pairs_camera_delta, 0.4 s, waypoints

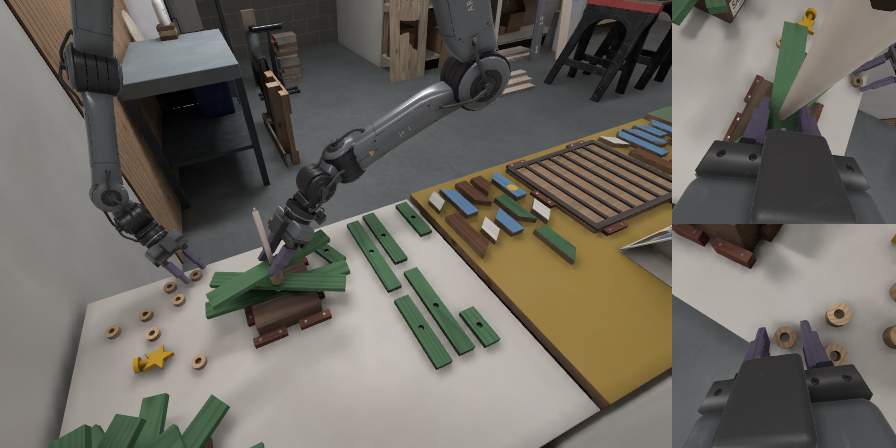R -400 136 853, 65 72 24, -48 63 -60, 46. L -148 88 687, -51 83 22, -61 -53 59, 39. Base. Camera 696, -6 -71 -70

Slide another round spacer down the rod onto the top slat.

R: position x=+0 y=+1 z=+1 rotation rx=+0.0 ry=-0.1 rz=+0.1 grip=-46 | L: position x=+2 y=+23 z=+23 rotation rx=+0.6 ry=+2.4 rz=+2.6 grip=+13 | base forward=+1 left=+0 turn_left=+0.0
